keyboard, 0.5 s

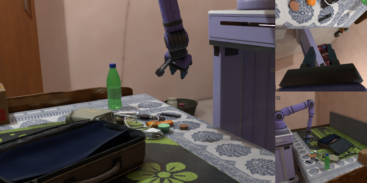R 156 275 1459, 11 76 64, -80 -31 51, 35. Camera 511, -1 23 97, 100 4 0

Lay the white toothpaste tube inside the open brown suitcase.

> a26 f35 w20 k9 e18 j6
